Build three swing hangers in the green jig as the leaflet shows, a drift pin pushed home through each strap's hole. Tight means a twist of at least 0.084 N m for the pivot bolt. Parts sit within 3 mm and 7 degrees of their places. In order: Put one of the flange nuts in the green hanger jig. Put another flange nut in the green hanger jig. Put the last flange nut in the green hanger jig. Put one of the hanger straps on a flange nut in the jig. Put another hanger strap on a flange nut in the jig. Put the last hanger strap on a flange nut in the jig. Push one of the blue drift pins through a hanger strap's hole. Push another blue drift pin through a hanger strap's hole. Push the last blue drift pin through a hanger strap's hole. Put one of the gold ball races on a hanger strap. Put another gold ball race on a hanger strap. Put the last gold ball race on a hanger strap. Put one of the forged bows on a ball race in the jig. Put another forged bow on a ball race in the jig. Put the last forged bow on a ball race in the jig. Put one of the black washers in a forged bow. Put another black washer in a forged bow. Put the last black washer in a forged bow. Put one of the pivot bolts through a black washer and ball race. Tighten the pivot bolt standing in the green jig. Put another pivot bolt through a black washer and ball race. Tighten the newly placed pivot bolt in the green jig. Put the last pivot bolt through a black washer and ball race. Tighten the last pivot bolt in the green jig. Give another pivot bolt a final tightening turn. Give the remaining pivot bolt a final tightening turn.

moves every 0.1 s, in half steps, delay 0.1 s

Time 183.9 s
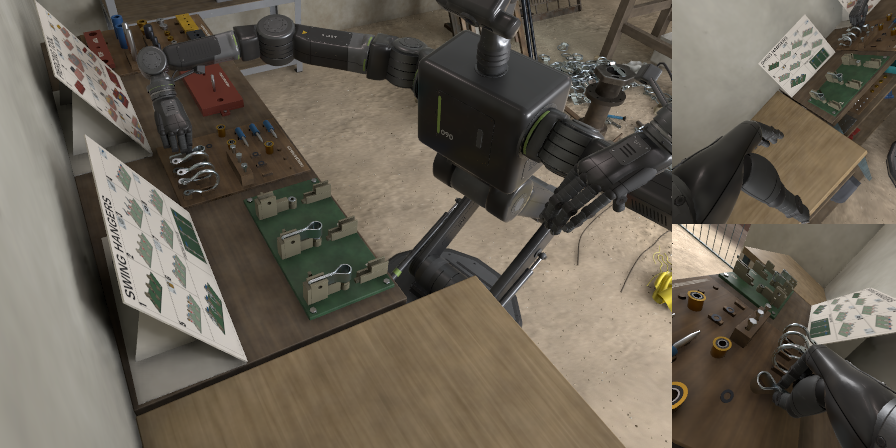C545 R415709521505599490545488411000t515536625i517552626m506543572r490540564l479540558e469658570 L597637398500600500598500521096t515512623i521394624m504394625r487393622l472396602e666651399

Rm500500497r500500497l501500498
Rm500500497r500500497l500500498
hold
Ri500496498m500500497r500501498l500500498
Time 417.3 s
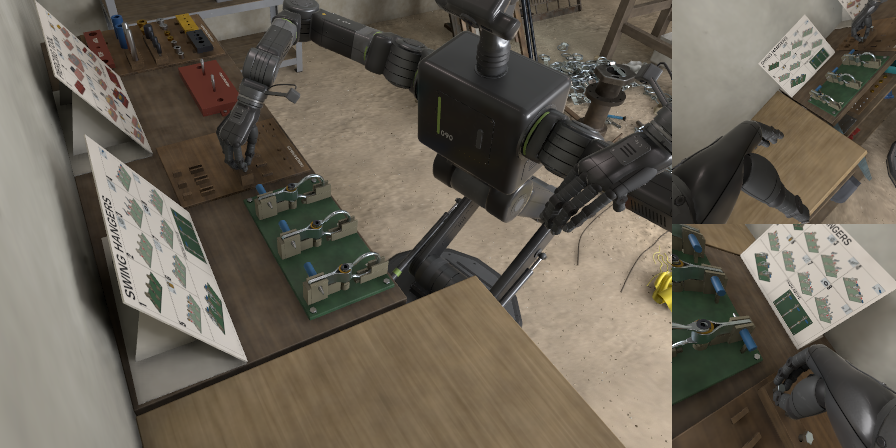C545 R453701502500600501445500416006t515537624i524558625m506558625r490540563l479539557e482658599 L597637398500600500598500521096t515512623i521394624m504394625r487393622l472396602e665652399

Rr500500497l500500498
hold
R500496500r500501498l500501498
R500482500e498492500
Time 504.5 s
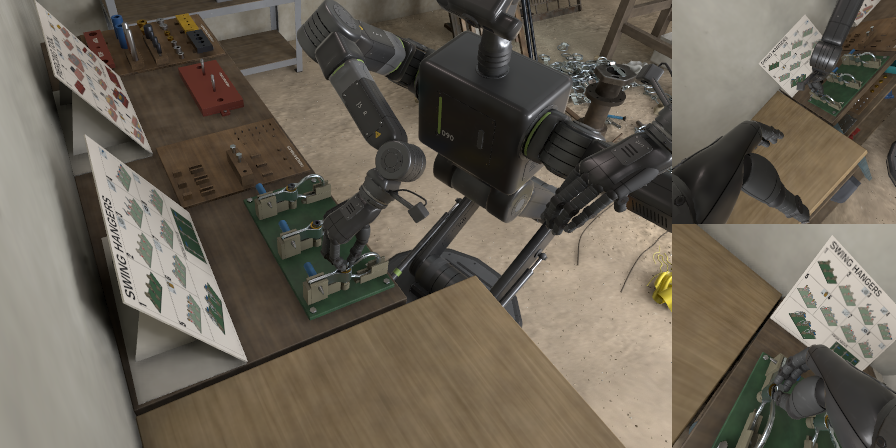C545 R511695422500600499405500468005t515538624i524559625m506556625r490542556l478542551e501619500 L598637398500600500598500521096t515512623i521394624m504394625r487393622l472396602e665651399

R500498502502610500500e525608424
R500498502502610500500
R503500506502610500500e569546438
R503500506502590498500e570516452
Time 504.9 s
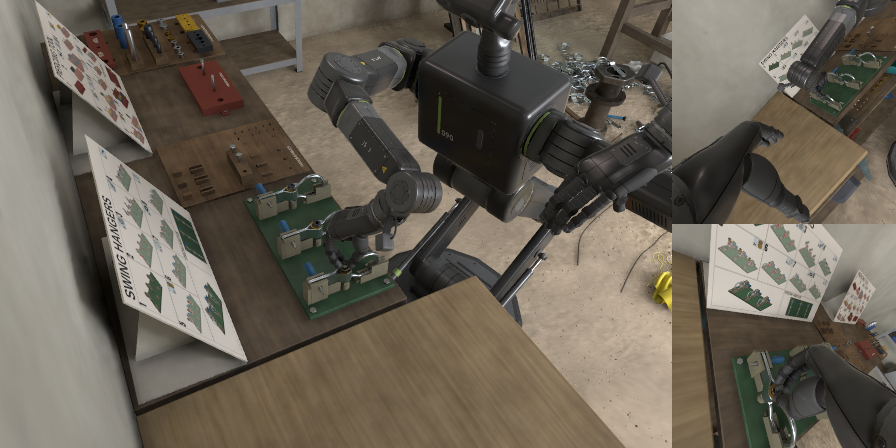C545 R511695421500600499410500543005t515538624i524559625m506556625r490542556l478542551e506638486 L597637397500600500598500521096t515512623i521394624m504394625r487393622l472396602e665651399

R500498504502550498500
hold
hold
hold
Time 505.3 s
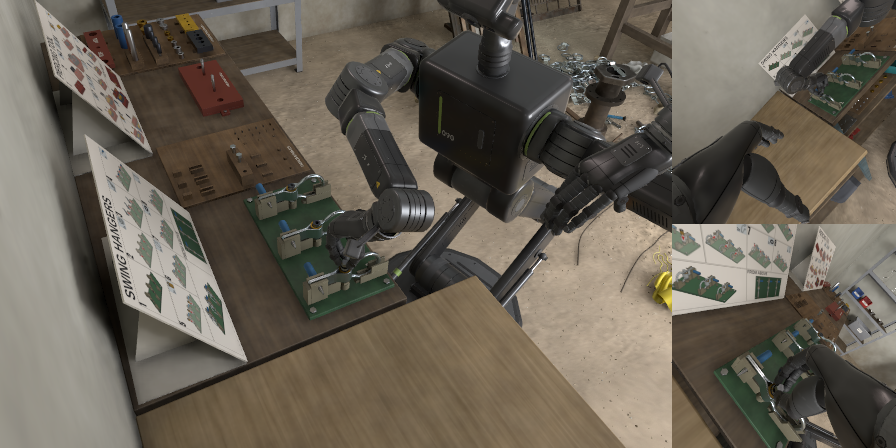C545 R511695422500600501428500569005t515538624i524559625m506556625r490542556l478542551e515640480 L597637398500600500598500521096t515512623i521394624m504394625r487393622l472396602e665651399

hold
Rt502510497i499494498m500497498r499501500
Rt501504499i500498499m500499499r500501500
Rt500499500i500501500m500501500r500499500
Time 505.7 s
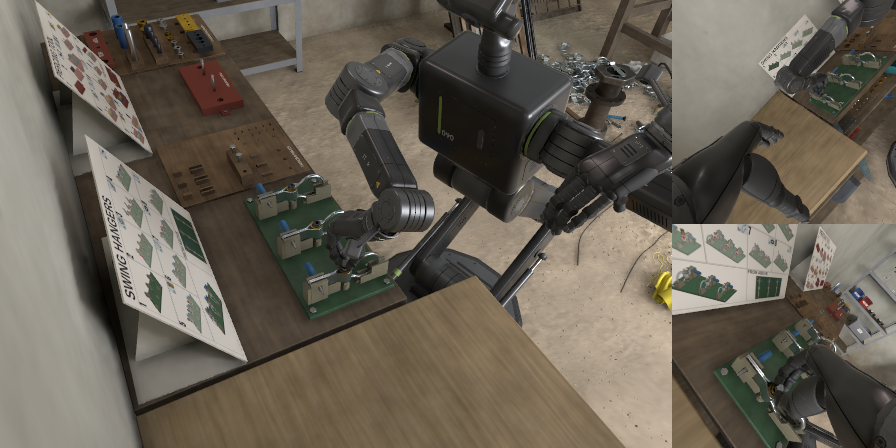C545 R511695422501600501427500569005t515538624i524559625m506556625r490542556l478542551e515640480 L597637398500600500598500521096t515512623i521394624m504394625r487393622l472396602e665651399

Rt500499500m500501500r500499500
R500496502t500498500i499502500m500502500
Rt500498500i500502500m500502500
Rt500497500i500504500m500504500
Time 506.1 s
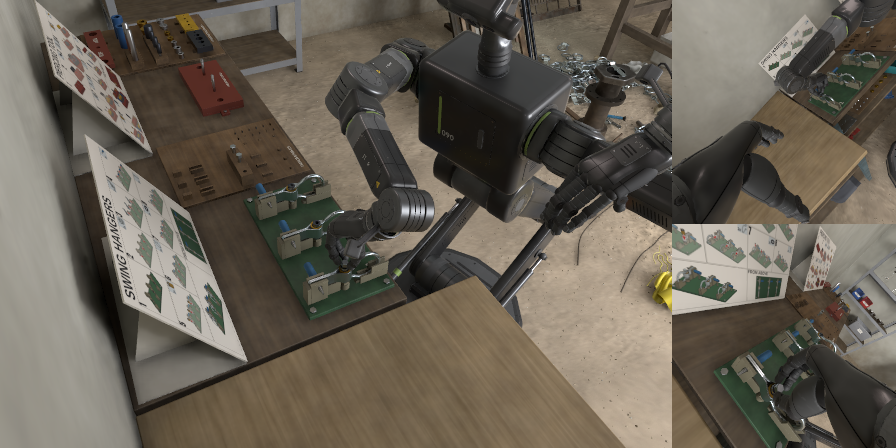C545 R511695421501600501427500569009t515535624i524561625m506558625r490542556l478542551e515640480 L597637398500600500598500521096t515512623i521394624m504394625r487393622l472396602e665651399

R500498504t500497500i500502500
Rt500497500m500503500r500498503l500499501
Ri500499500m500502500r500499506l501498505
Rt500498500r500499505l500498504
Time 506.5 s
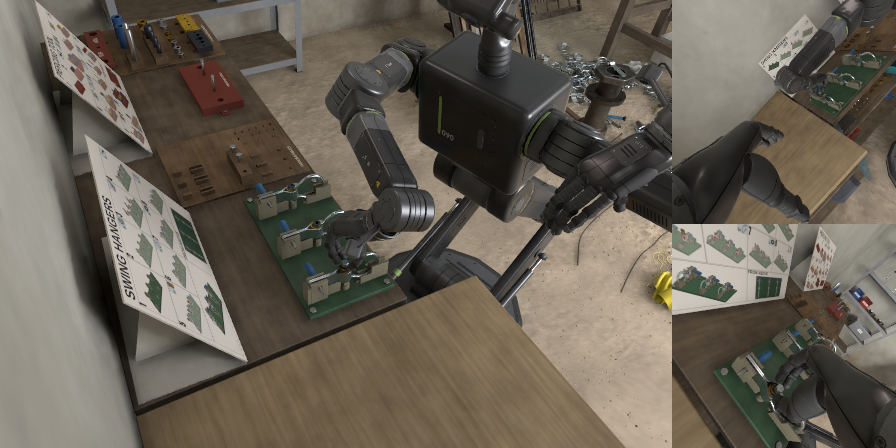C545 R511695422501600501427500569016t514532624i524564625m506562625r490540558l478541551e515640480 L597637398500600500598500521096t515512623i521394624m504394625r487393622l472396602e665651399

R500494504r500500503l501499506
R500492504498496500500r500500502
R500492504500462500500r500500502l501499504e477494512
R500494504500422500500r500500502l500500502e447492533
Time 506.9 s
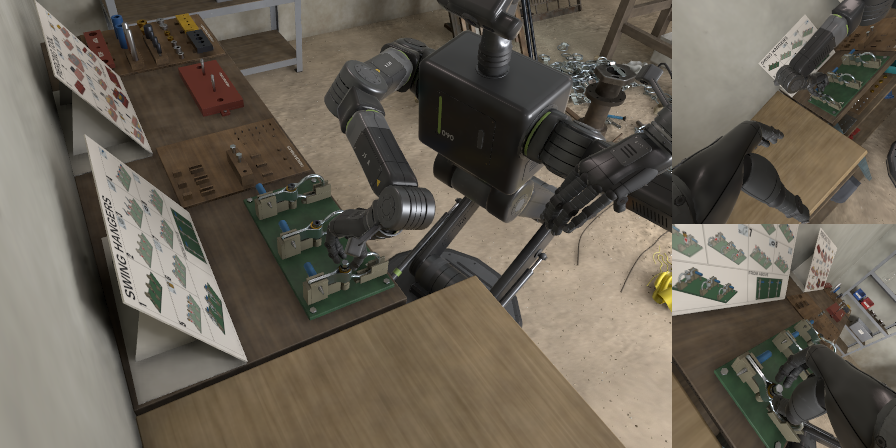C545 R511694422501600500425500566017t514531624i524563625m506563625r490540563l479540558e514639481 L597637397500600500598500521096t515512623i521394624m504394625r487393622l472396602e665651399

R501494506500398500500r500500502l500500501e426498547
R501492506498394500500r500500502
R500494504498394500500r500500502
R500494504498392500500
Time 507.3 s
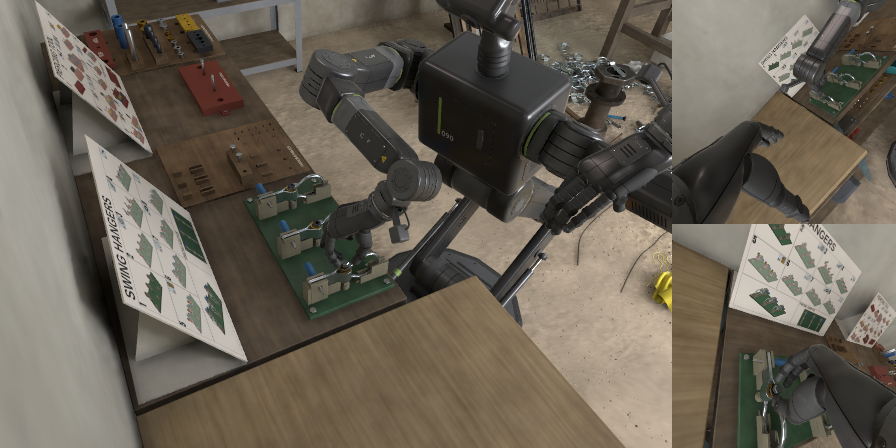C545 R511693422500600500400500502017t514531624i524563625m506563625r490540565l479539559e501638489 L597637398500600500598500521096t515512623i521394624m504394625r487393622l472396602e665651398

R500496504500392498500
R500498504500392498500e434508574
R498498504500394498500
R499498506500394500500
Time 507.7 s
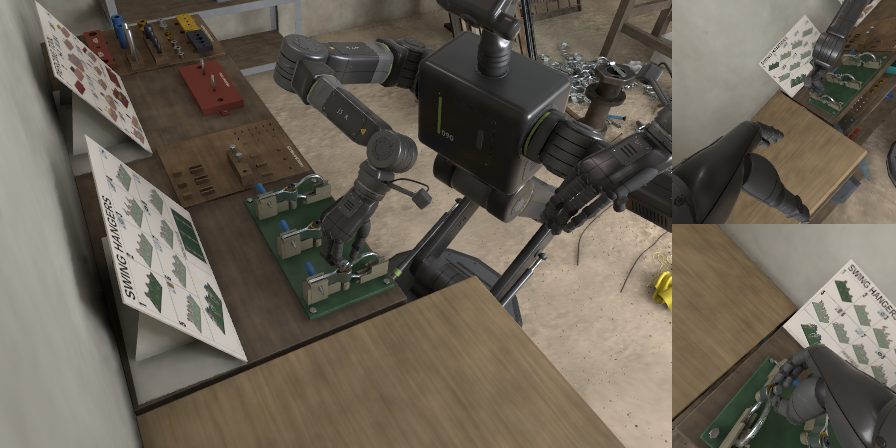C545 R511693422500600501426501432017t514531624i524563625m506563625r490540566l479539559e487638504 L597637398500600500598500521096t515512623i521394624m504394625r487393622l472396602e665651399

R498500504500396498500e453536560
R498500502500400498500
R496498502498404498500
R496498502498408498500
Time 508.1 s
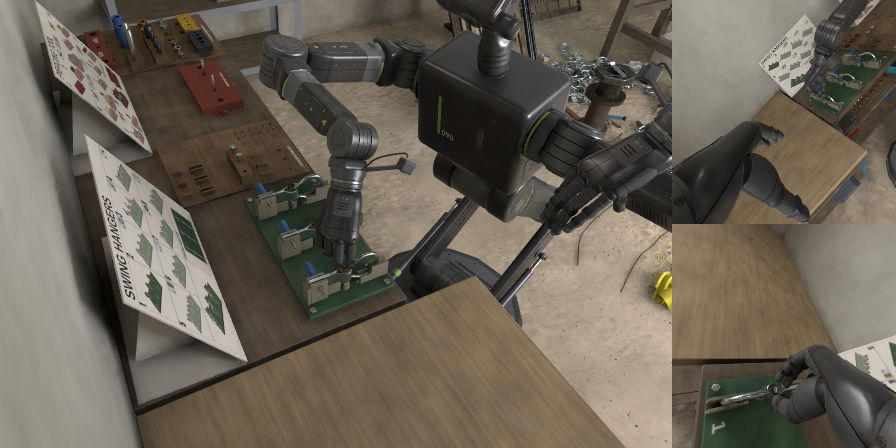C545 R511693423499600501490501400017t514531624i524563625m506563625r490540566l479539559e477644516 L597637398500600500598500521096t515512623i521394624m504394625r487393622l472396602e665651399

R496500502500410498500
R498500500500408498500e504540478
R498500500500406498500
R500498500500400498500
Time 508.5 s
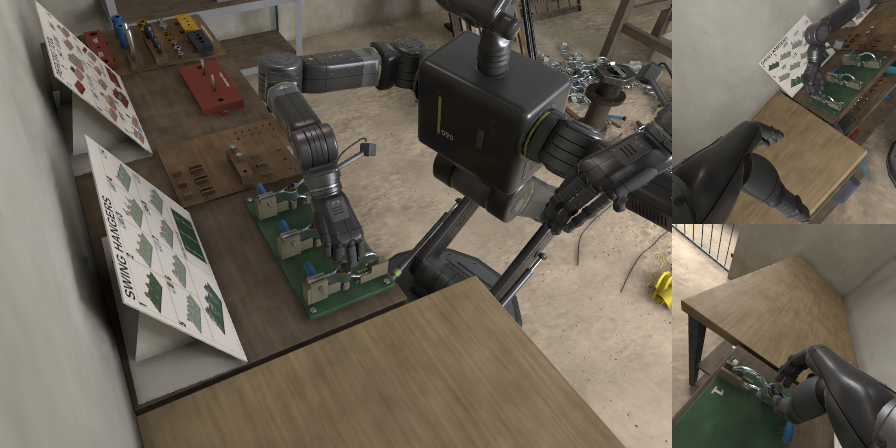C545 R510693422500600500552500414017t514531624i524563625m506563625r490540566l479539559e475653517 L597637398500600500598500521096t515512623i521394624m504394625r487393622l472396602e665651399

R500502502500394500500e542528426
R500502500498392500500
R500502500498392500500
R502502502500398500500e586478402
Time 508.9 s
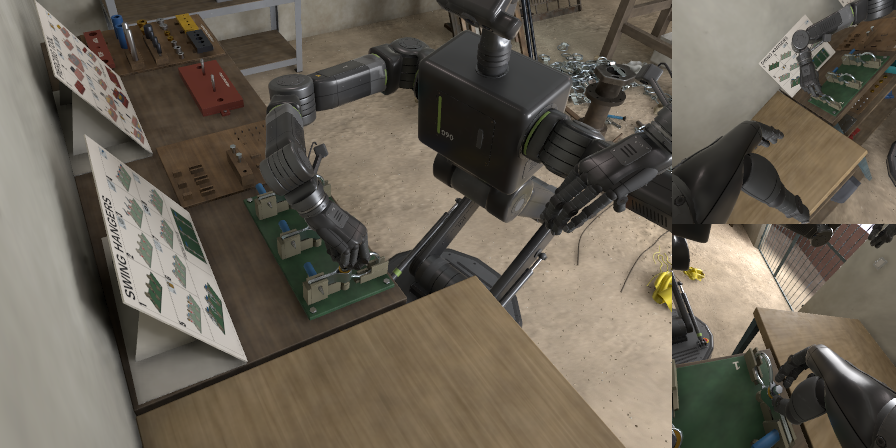C545 R510694422500600500596500471017t514531624i524563625m506563625r490540566l479539559e483659503 L597637398500600500598500521096t515512623i521394624m504394625r487393622l472396602e666651399

R502502502502404500500e604460407
R498498502500432502500t501504500i500496500m500496500
R498498504500466502500
R497500506i500495500
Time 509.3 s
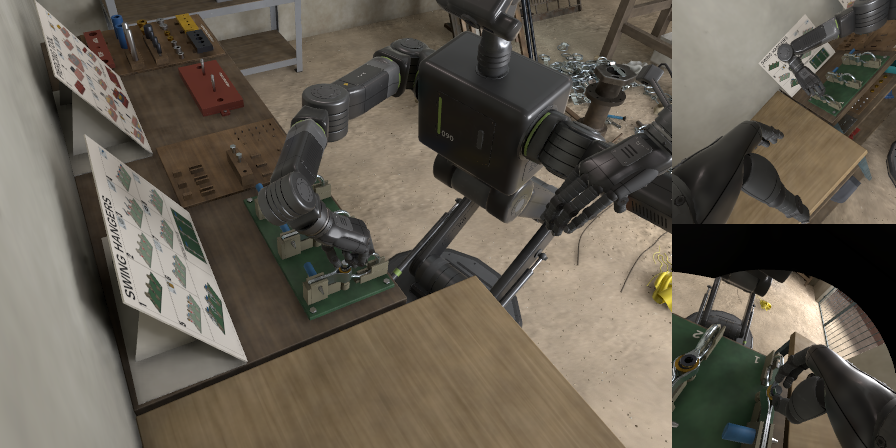C545 R511694421501600500596499527014t515532624i524561625m506561625r490540566l479539559e500654486 L598637397500600500598500521096t515512623i521394624m504394625r487393622l472396602e665651399

Rt500504500i500495500m500496500
R500500502500502502500i500495500m500496500
R502500502500506502500t500499500i499500500m500499500
R500500502498530502500t501504498i499498499m500499499r500500499
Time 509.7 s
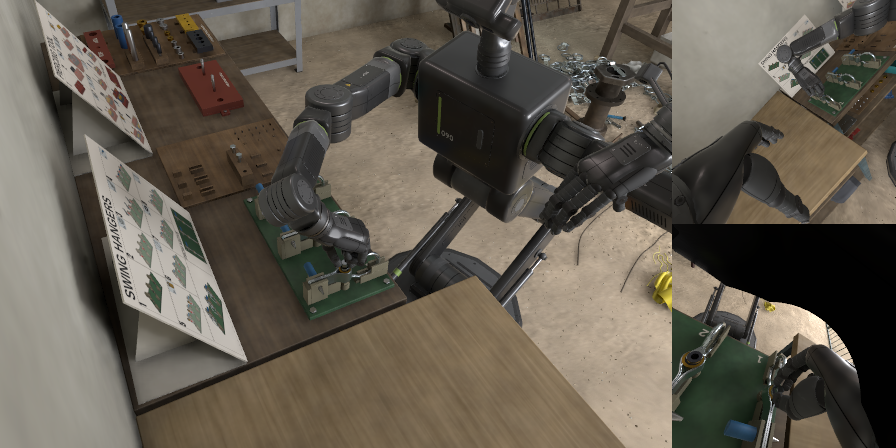C545 R510695422500600501596499528007t515535625i524556626m506557625r490540566l479539559e502654485 L597637398500600500598500521096t515512623i521394624m504394625r487393622l472396602e665651399

R498500504498566500500t501510496i499496498m500497498r500500497l500500498e420504567
R497498508500592500500t502515495i499493497m500495497l501500497
R499498508500604500500t502513496r500500497e413494602
R503498506498610498500r500500497l501501498e426482599
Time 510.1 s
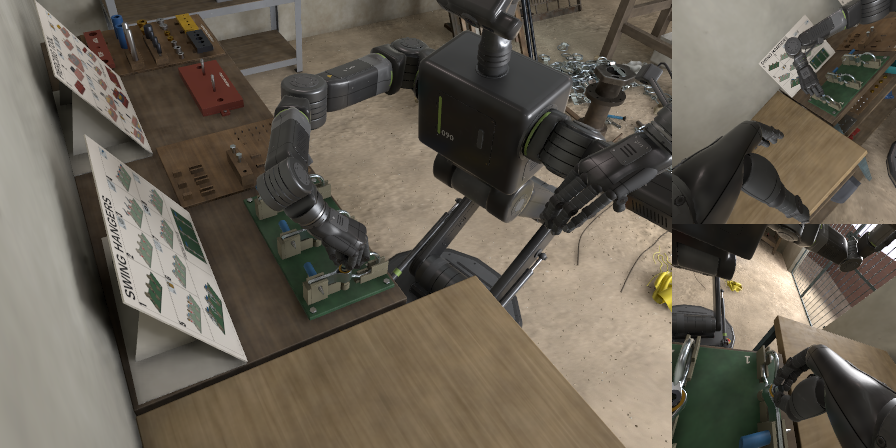C545 R510695422499600501598501482005t515537623i524556625m506557624r490540563l479539557e489655496 L597637398500600500598500521096t515512623i521394624m504394625r487393622l472396602e665651399

R502496504498612498500t502511497r500500497l501500498
R502496504498604498500r500500497l500500498e466450573
R502498504498596500500r500500497l500500498e489426553
R502498504498590500500e507410536
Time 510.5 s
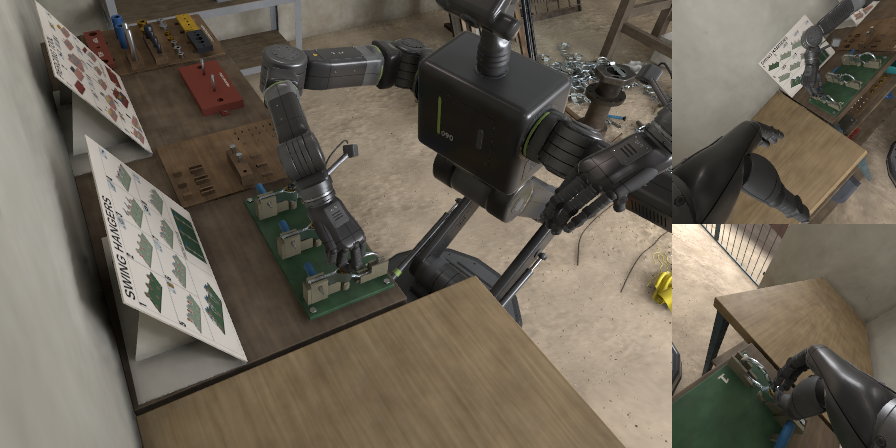C545 R510695422500600501560501420005t515537624i524556625m506557624r490540560l479540555e477648514 L597637398500600500598500521096t515512623i521394624m504394625r487393622l472396602e665651399

R502496504498584500500r500501498l500501498
R502498504498580498500e540406499
R502498502500582498500
R502498504500582500500r499501499l500501498e550434476
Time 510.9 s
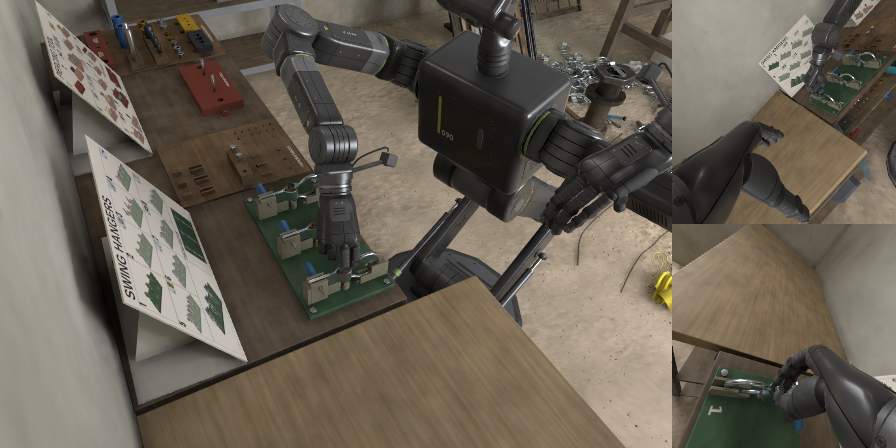C545 R511695422500600500506500400005t515537624i524556625m506557624r490541558l479541552e481630519 L597637398500600500598500521096t515512623i521394624m504394625r487393622l472396602e665651399

R502496502500586500500e537470467
R502498502500592500500
R502498500500602500500r500501499
R502498500500608502500e578474427
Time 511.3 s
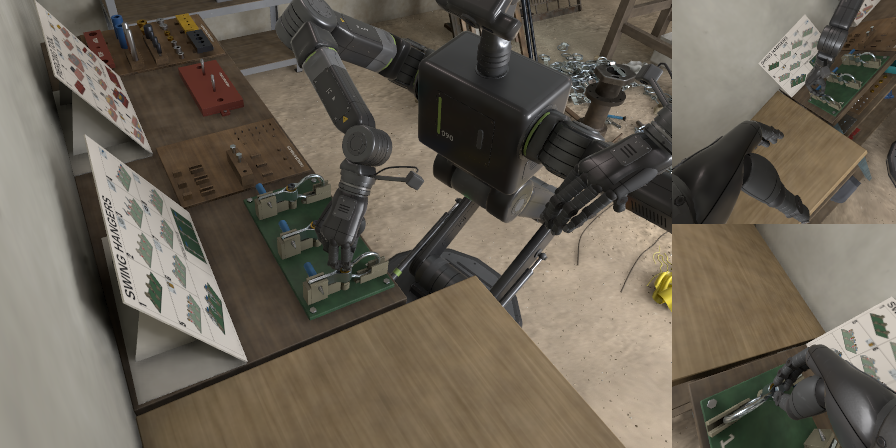C545 R511695422501600500447501415005t515537624i524556625m506557624r490541557l478542551e490620513 L597637398500600500598500521096t515512623i521394624m504394625r487393622l472396602e665651399

R502498500500610502500e566502424
R502496502500610502500e539546422
R502498502500610500500e517588422
R500498502502610498500e515610422 Le500500500
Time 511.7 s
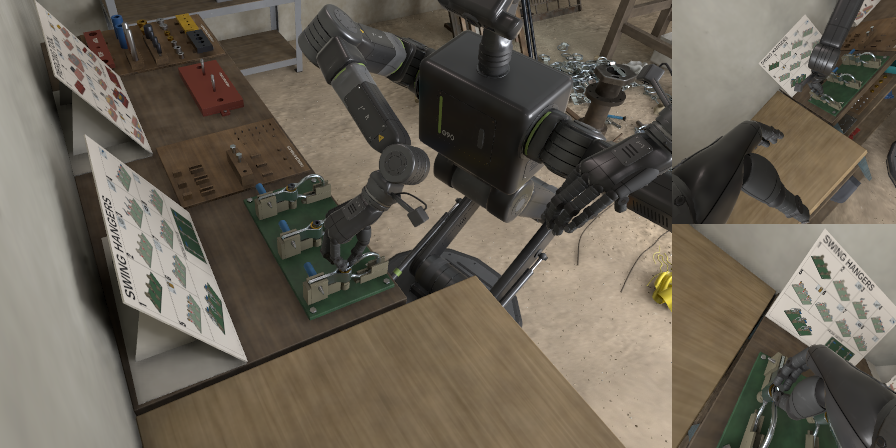C545 R511695422500600499403499475005t515537624i524556625m506557624r490542556l478542551e501621499 L598637397500600500598500521096t515512623i521394624m504394625r487393622l472396602e665651399

R500500502502610498500e532604425
R500500504502608498500
R503502506502606500500e575528443
R502500504502574500500e565504462
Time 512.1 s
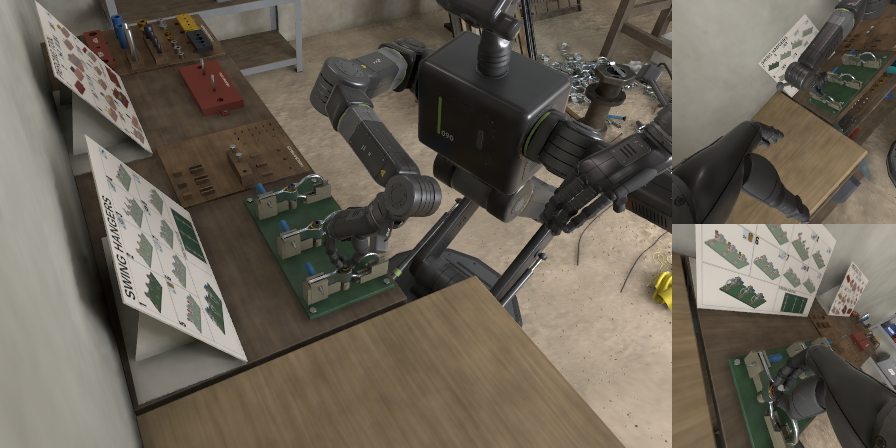C545 R511695421501600500413501549005t515537624i524556625m506557624r490542556l478542551e507640485 L597637397500600500598500521096t515512623i521394624m504394625r487393622l472396602e665651399

R502496502500534500500
hold
hold
hold
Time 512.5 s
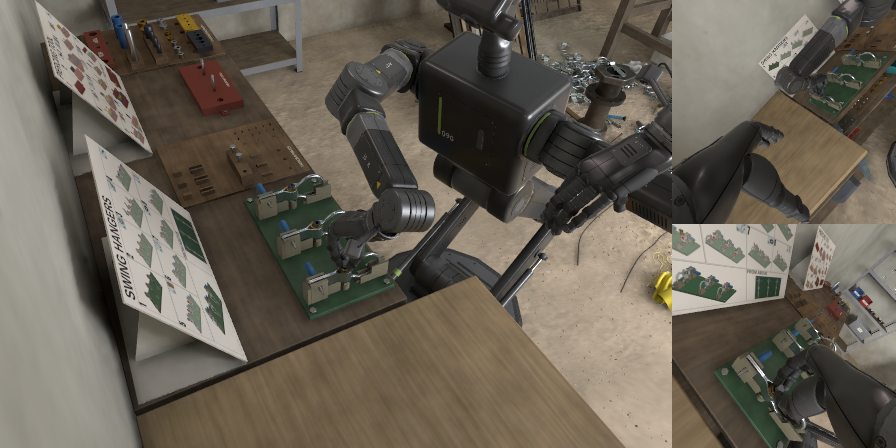C545 R511695421500600500428500569005t515537624i524556625m506557624r490542556l478542551e515640480 L597637398500600500598500521096t515512623i521394624m504394625r487393622l472396602e665651398

hold
Rt501506498i499496499m500497499
Rt500501500i500499500m500499500
Rt500499500i500501500m500501500
Rt500498500i500501500m500502500
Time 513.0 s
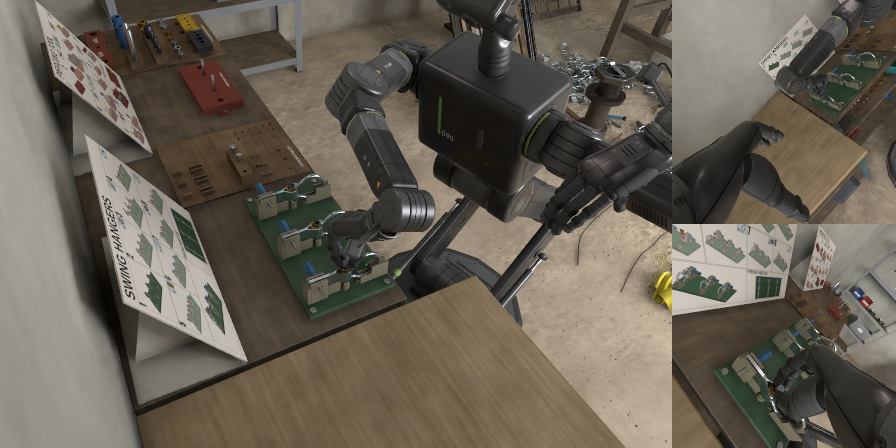C545 R511695421500600500428500569006t515537624i525557625m506558625r490542556l478542551e515640480 L597637398500600500598500521096t515512623i521394624m504394625r487393622l472396602e665651399

Rt500498500i500502500m500502500
Rt500498500i500503500m500503500
Rt500498500i500503500m500503500
hold
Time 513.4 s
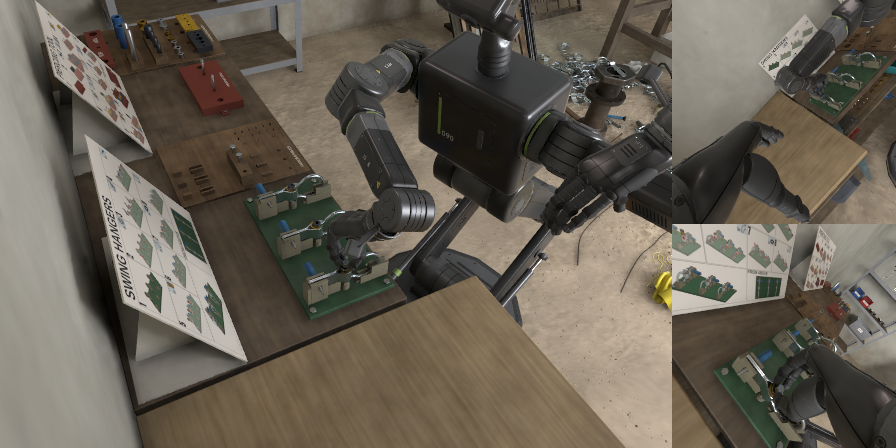C545 R511695421500600500427500569010t515534624i525559625m506560625r490542556l478542551e515640480 L597637398500600500598500521096t515512623i521394624m504394625r487393622l472396602e665651399

Rm500500499
Rt500498500i499501500m500499500r500500503l500499503
R500496504i499502500m500500501r500499504
R500492504m500501501r500497505l501498506
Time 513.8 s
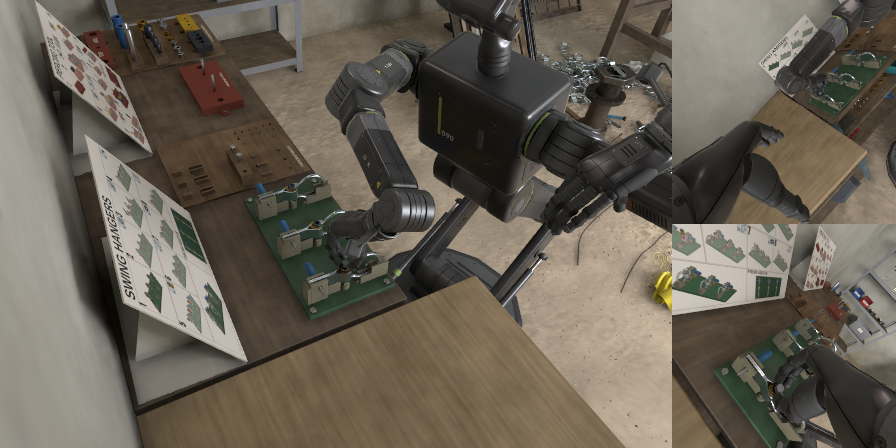C545 R511695421500600500427500569014t515533624i525561625m506562624r490542557l478541551e515640480 L597637398500600500598500521096t515512623i521394624m504394625r487393622l472396602e665651399

R498492504500484500500t500499500r500499505l500499504
R498492504500444500500m500501500r500500504l500500503e460498522
R500494504500410500500r500501503l500500502e437492540
R501494506498396500500r500500502e426496549
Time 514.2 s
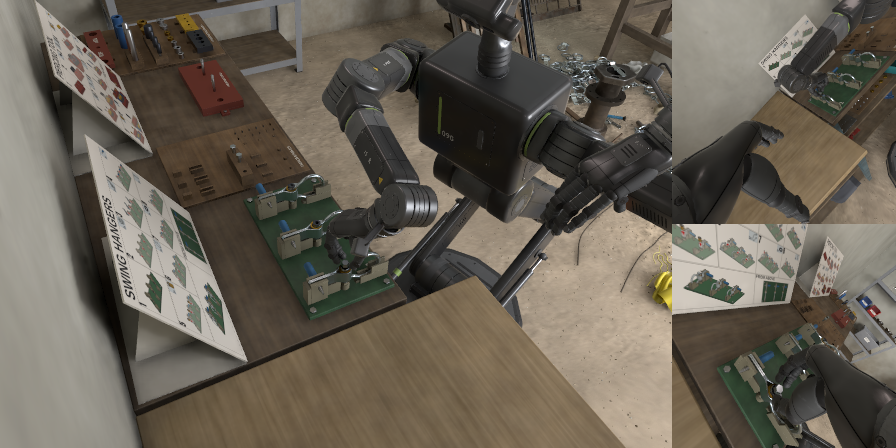C545 R511694422500600501417500556017t515531624i524563625m506563625r490540563l478540557e511639482 L598637397500600500598500521096t515512623i521394624m504394625r487393622l472396602e665651399

R501492506498392500500r500500502l500500502
R500494504500392498500l501500501
R500494504500394500500t500499501r500500501
R500498504500392500500l501499501e434500572
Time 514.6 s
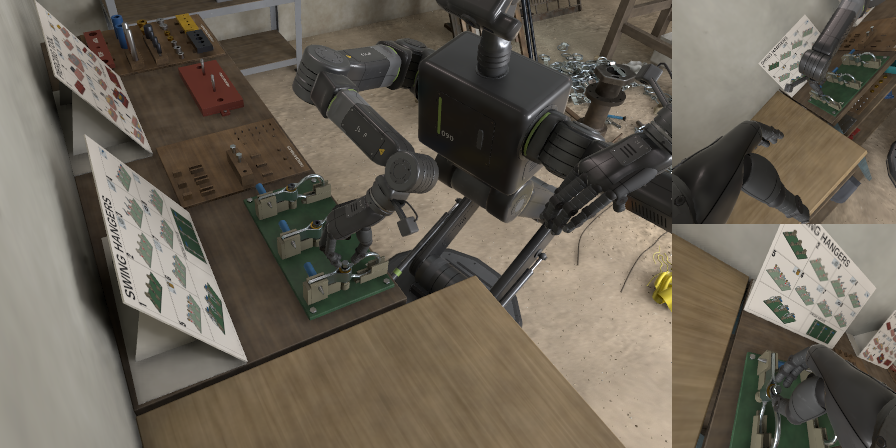C545 R511693422500600500401500485017t515531624i524563625m506563625r490540566l478540559e496637494 L597637398500600500598500521096t515512623i521394624m504394625r487393622l472396602e665651399

R501498506500392498500
R498498504500392498500
R498500504500394498500e448530567
R496500504498398498500
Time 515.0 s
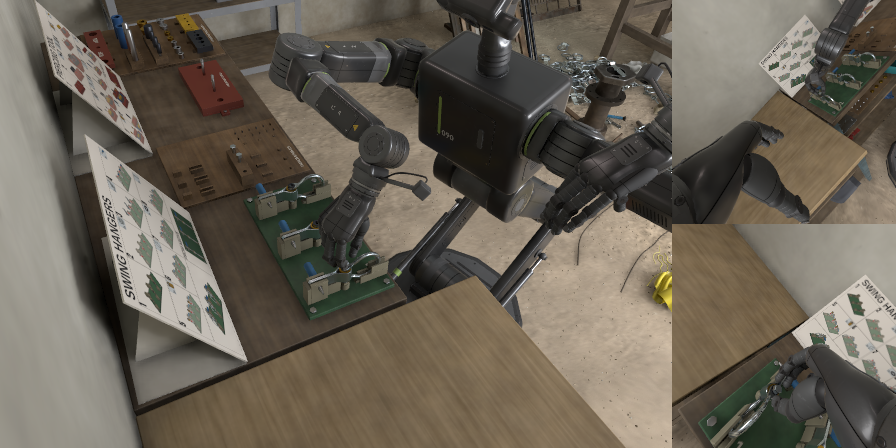C545 R511693422500600501439501421018t514530625i524563625m506563625r490540566l479539560e483639509 L597637398500600500598500521096t515512623i521394624m504394625r487393622l472396602e665651399

R498498502498402498500
R498498502500406498500
R498498502500410498500
R498500502500408498500e495546494
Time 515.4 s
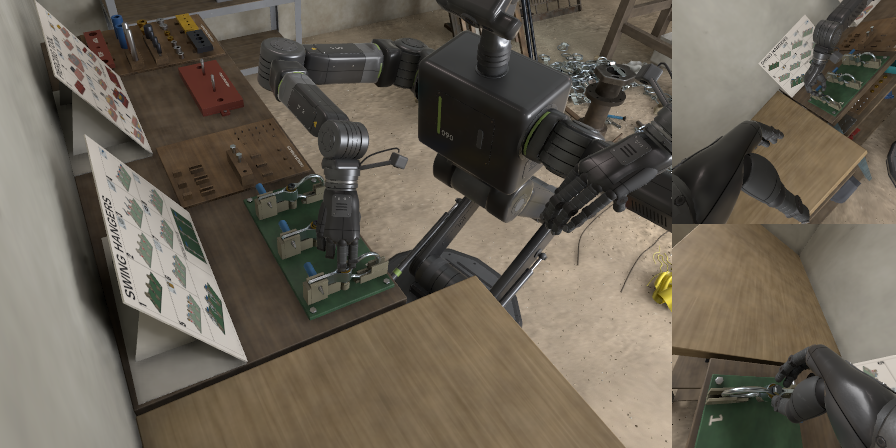C545 R511693423499600501505501400018t514530625i524563625m506563625r490540566l479539560e476647518 L597637398500600500598500521096t515512623i521394624m504394625r487393622l472396602e665651399

R496500500500408498500
R498498500500404498500e518538456
R500500500500396500500
R500502500498392500500
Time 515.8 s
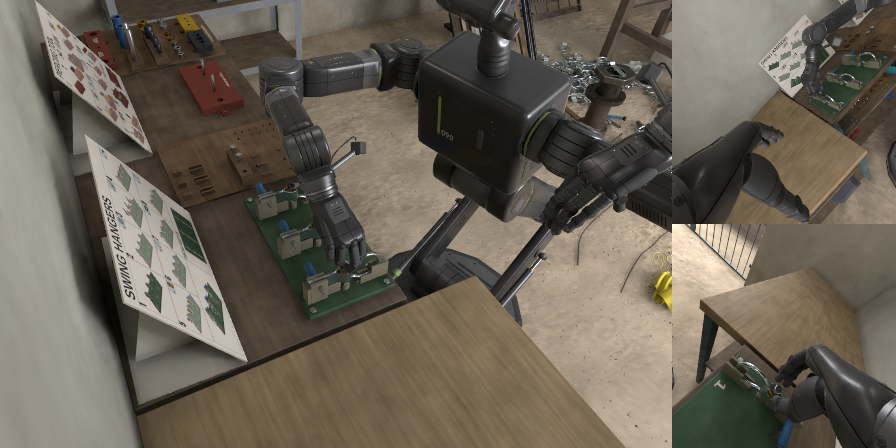C545 R510693422500600501564501423018t514530625i524563625m506563625r490540566l479539560e476656514 L597637398500600500598500521096t515512623i521394624m504394625r487393622l472396602e665651399

R500502500498392500500
R500502502500394500500e580488405
R502502504500398500500e594464401
R500500502500412500500t501505500i500497500m500497500
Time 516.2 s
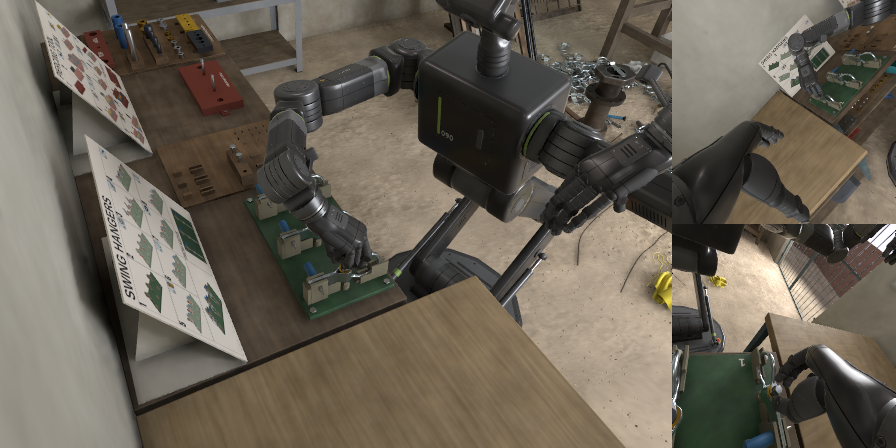C545 R510694422501600500599499487018t514530625i524563625m506563625r490540566l479539560e488659496 L597637397500600500598500521096t515512623i521394624m504394625r487393622l472396602e665651399

R498500502500446502500t501507500i500495500m500495500e575476441
R498502504m500495500
R497500506500496504500t500506500i500495500m500495500
R499500506500500502500t500501499i500499500m500495500
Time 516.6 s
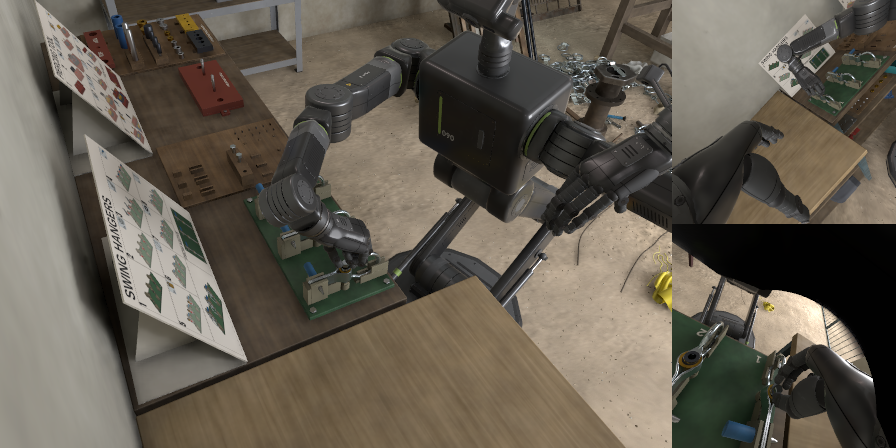C545 R511695421501600500596499528009t515535625i524560626m506559625r490540566l479539560e501654485 L598637397500600500598500521096t515512623i521394624m504394625r487393622l472396602e665651399

R500500504500504502500m500495500
R500500502500516502500t501507498i499497499m500499499
R500500502500548500500t501513496i499494498m500498498r500500497l500500498
R498500504500580500500t501514496l501500497
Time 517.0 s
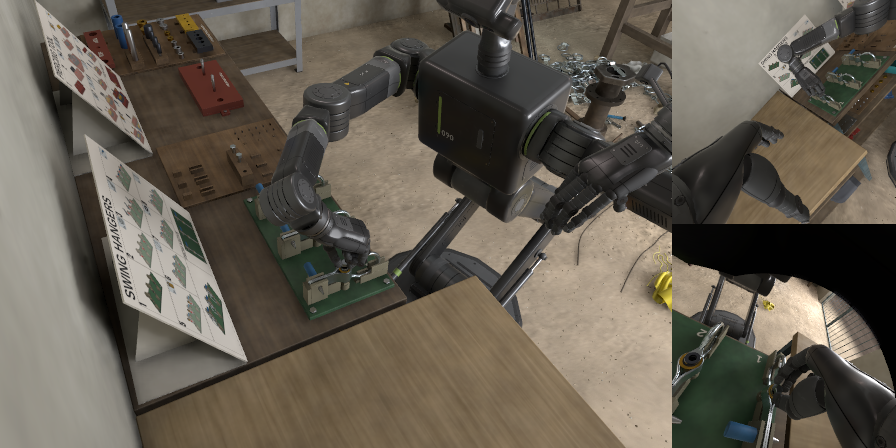C545 R510695422500600500597500525007t515535625i524559626m506555626r490540566l479539560e500654486 L597637398500600500598500521096t515512623i521394624m504394625r487393622l472396602e665651399

R499498508500600500500i499493498m499495498r500500497e406498599
R501498508498606500500t503513496i498492497m499494497r500500497l501500497e419486601
R503498506498610500500t504514495m499493496r500500497e436472596
R502498504498608498500t504515495i498491497r500500497l500500497
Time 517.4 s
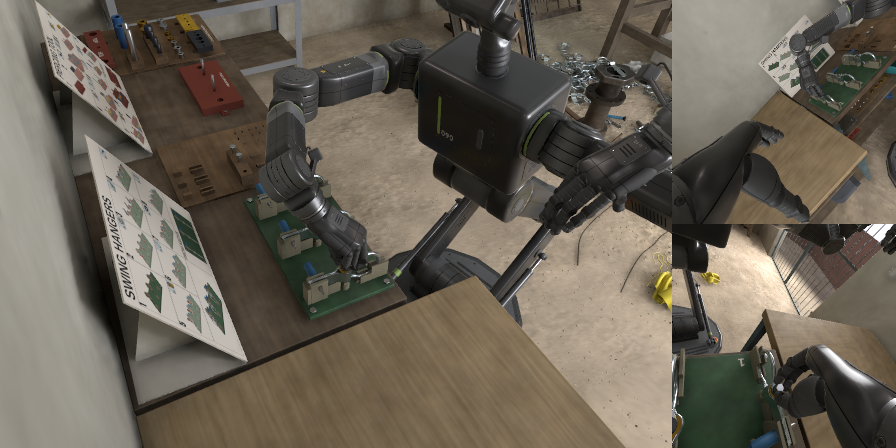C545 R510695422499600501593501463005t513538624i524558626m506556625r490540563l480539557e483653504 L597637398500600500598500521096t515512623i521394624m504394625r487393622l472396602e665651399

R502498504498600498500m500494497r500500497e477436564
R502498504498592498500m500495498l500500498
R502498504498586500500r500501497l500501498e516402527
R502498504498582500500t505513496i497489496m500499500
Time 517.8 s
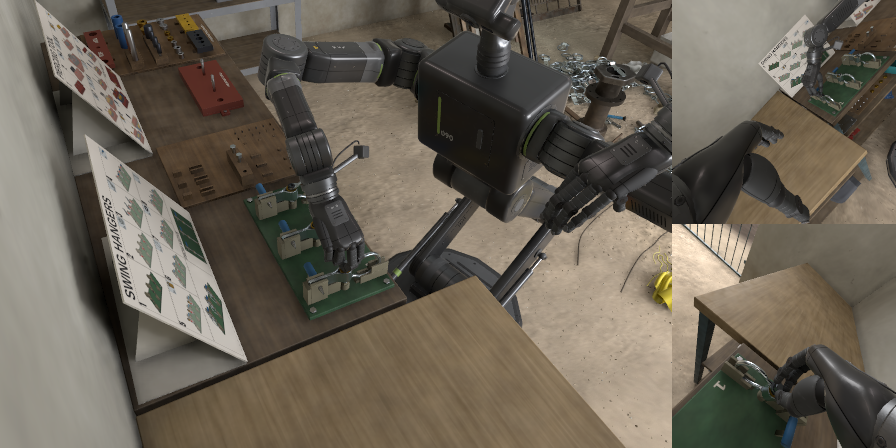C545 R510695422500600501546501411001t513540624i525559626m506553623r490540559l479539554e477642517 L597637398500600500598500521096t515512623i521394624m504394625r487393622l472396602e665651399

R502498502500582500500
R502498502500582500500t505511496i497490496r499501499l500501499
R502498502500582500500t505513496e542454472
R502498502500588500500i497489496r499501499l500501499e537480461
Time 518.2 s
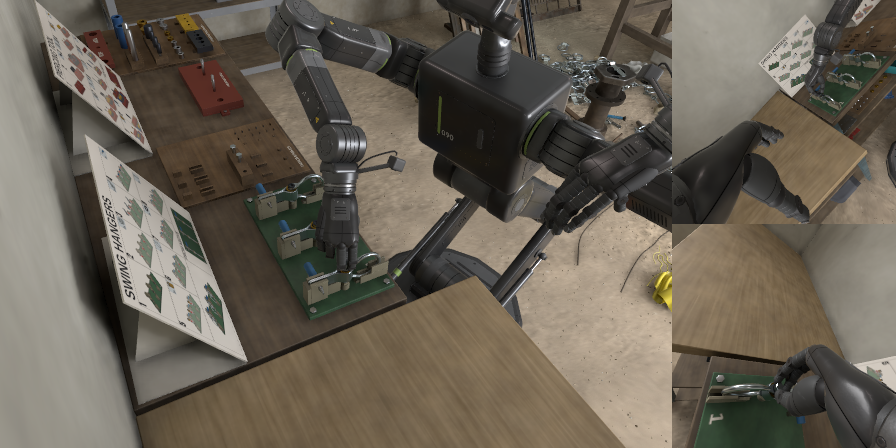C545 R511695422500600501491501400001t513540624i525559626m506553623r490541557l479540552e485623517 L598637398500600500598500521096t515512623i521394624m504394625r487393622l472396602e665651399

R502498502500598500500r500502499l500501499
R502498500500604500500e571472434
R502498500500608502500
R502498500500610502500e553526421
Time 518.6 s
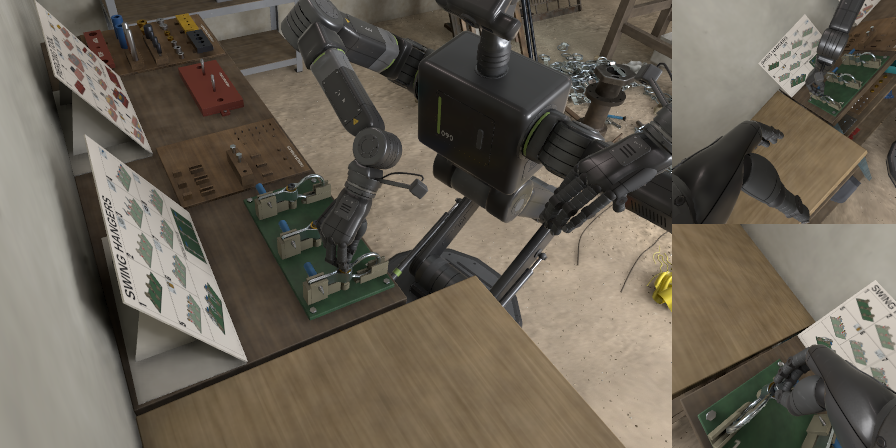C545 R511695422501600500432501427001t514540624i524560626m506552623r490543556l478541551e495618508 L597637398500600500598500521096t515512623i521394624m504394625r487393622l472396602e665651399

R502498500500612500500e523576420
R500498500500610498500e513602421
R498498502502608500500t506512495i497487495m500501500e524606426
R498500504502610500500
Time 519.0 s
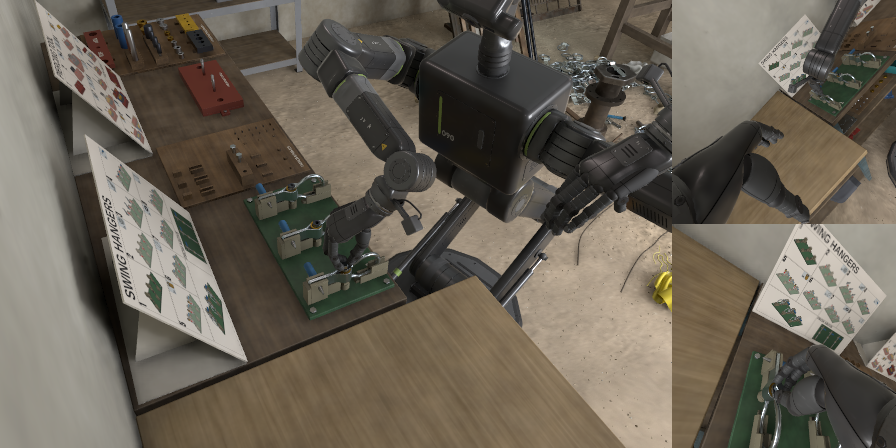C545 R511695421500600499400500494001t513540624i524560626m506552623r490543556l478542551e502629493 L597637398500600500598500521096t515512623i521394624m504394625r487393622l472396602e665651399

R498500504502610500500e565552438
R500500504502594498500e572516452
R500498504500556498500i498489496m501502501
hold
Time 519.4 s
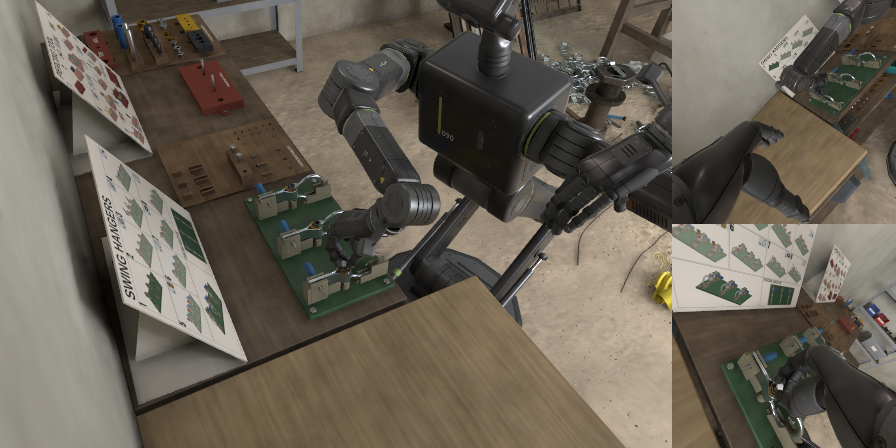C545 R511695421500600500422500562001t514540624i524560626m505552623r490543556l478542551e512640481 L598637397500600500598500521096t515512623i521394624m504394625r487393622l472396602e665651399

R500498504t506511497m501502502
Rt505509498i498490497m500503502
Rt505511497i498488496
Rt505512496i497487496m500502501
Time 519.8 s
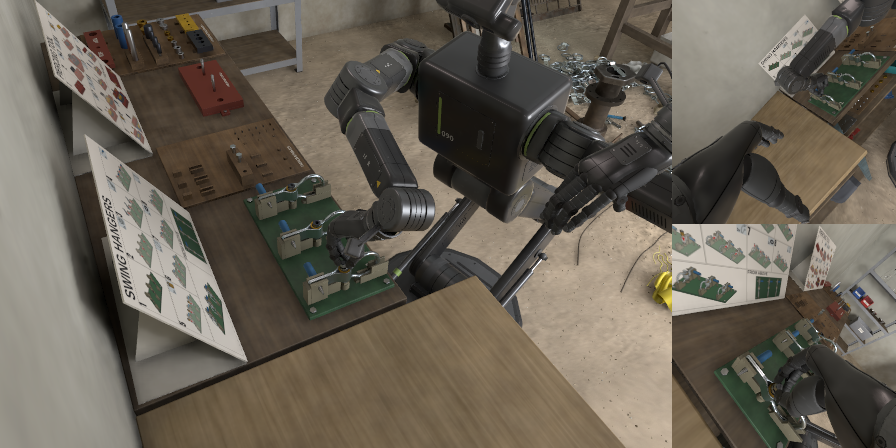C545 R511695422500600500427500569002t514539624i524560626m506553624r490543556l478542551e514640481 L597637398500600500598500521096t515512623i521394624m504394625r487393622l472396602e665651398

Rt502506498i498494498m500501500
Rt500499500i499500500m500499500
Ri500501500m500501500
Rt500498500i500501500m500502500
Rt501498500i500502500m500503500
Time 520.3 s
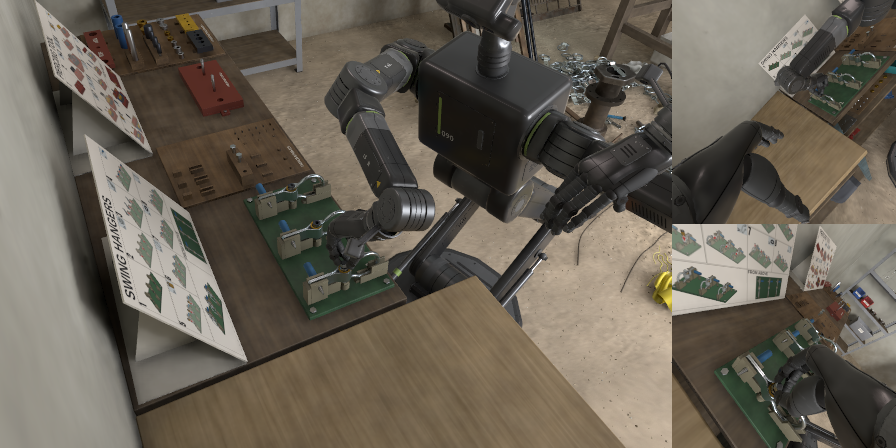C545 R511695422500600500427500569004t514538624i524562626m506553624r490543556l478542551e514640481 L597637398500600500598500521096t515512623i521394624m504394625r487393622l472396602e665651398

Rt501496499i500503499m500505500
Rt501493500i500505499m501509501r500499502l500499501
Ri500503499m501511502r500498506l501498505
Ri500499500m501509502r500498504l500499504
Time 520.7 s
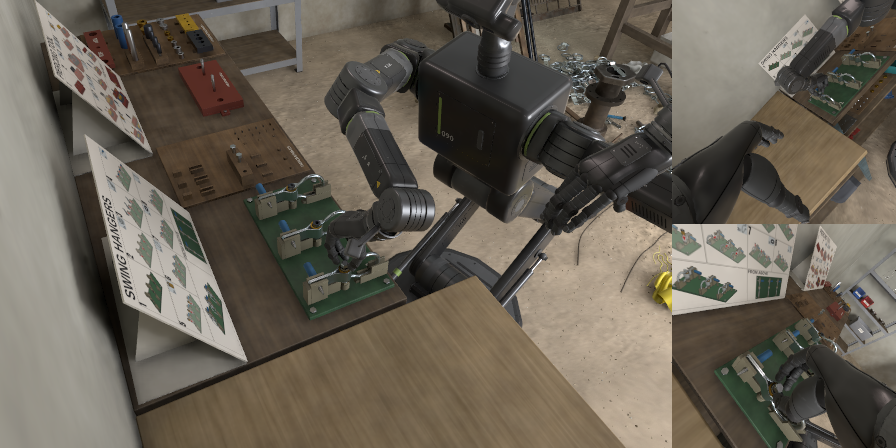C545 R511695421500600500427500569015t515533624i524566625m506560624r490542557l478541551e514640480 L597637398500600500598500521096t515512623i521394624m504394625r487393622l472396602e665651398

Rm500502501r500497504l501499506
R500494504r500498504
R500492504m500498500l501499504
R500492504502474500500l500500502e489494509
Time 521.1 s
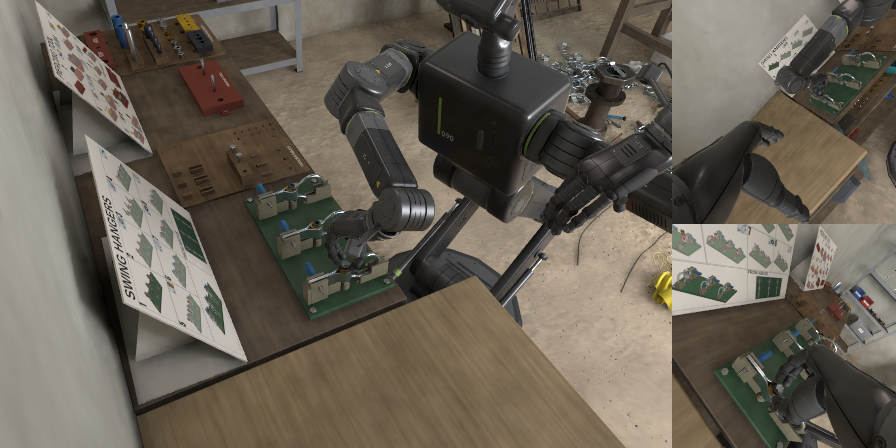C545 R511695422500600500427500569019t515530624i524564626m506564625r490539563l479539558e514640481 L597637398500600500598500521096t515512623i521394624m504394625r487393622l472396602e665651398

R500494504500432500500r500501502e454494526
R500494504500402500500e431496542
R501494506498394500500e424496553
R500492504498394500500
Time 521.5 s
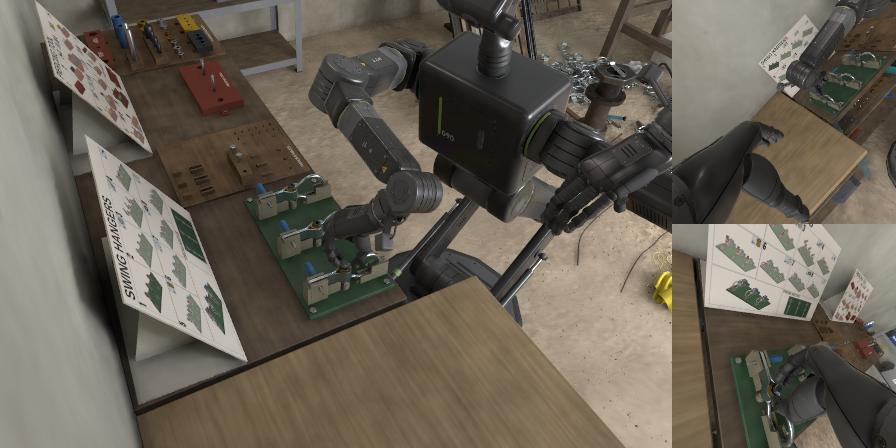C545 R511694422500600501403500526019t515530624i524564626m507564625r490540565l478539559e506639486 L597637398500600500598500521096t515512623i521394624m504394625r487393622l472396602e665651399

R500494504500394498500
R500496504500392500500
R501498506500394500500e436504570
R499498506500392498500
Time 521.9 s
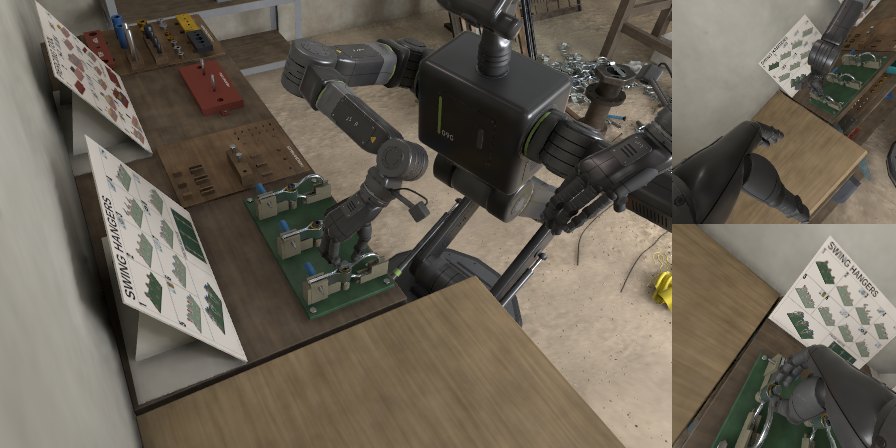C545 R511693422500600500412500452019t515530624i524564626m507564625r490540566l478539559e491637499 L597637398500600500598500521096t515512623i521394624m504394625r487393622l472396602e665651399

R498496504500392498500e442522573
R498498504498396498500
R498498504498400498500
R498500502500404498500
